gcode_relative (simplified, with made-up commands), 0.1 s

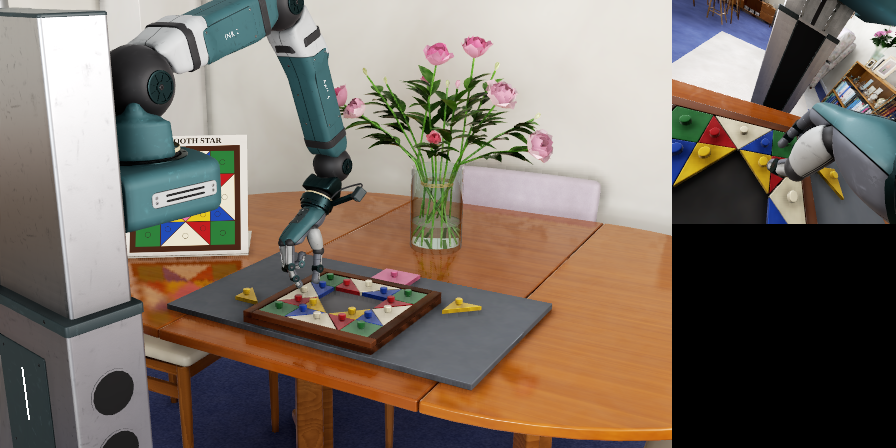R 421 18 784, -4 -25 -97, -98 20 -1, 12, tips 15 27 124, 15 65 125, 6 44 72. Base. Camera -628 -1034 1338, 70 65 -29, 68 -73 -1

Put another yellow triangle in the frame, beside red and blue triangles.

G91 G1 X-3.9 Y26.3 Z-0.3 A-0.4 B0.1 C3.8 S11.4
